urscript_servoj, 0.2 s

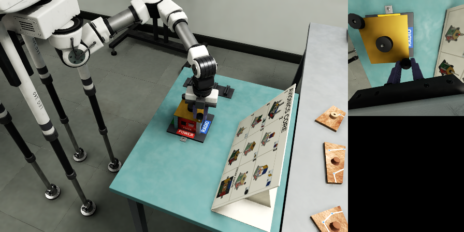R joints -52 108 99 102 74 77 -146, 745 14 121, 0 -1 -100, 99 16 0, 26. Torso joints 625. Base. Camera 915 -693 884, -25 64 -73, 93 36 -1
servoj([-0.9142, 1.8863, 1.7296, 1.7881, 1.2855, 1.3480, -2.5447])
rq_move(196)
set_torso([0.625])
set_base([0.000, 0.000, 0.0000])

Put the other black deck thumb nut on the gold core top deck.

servoj([-0.9125, 1.8816, 1.7360, 1.7890, 1.2916, 1.3430, -2.5463])
rq_move(254)
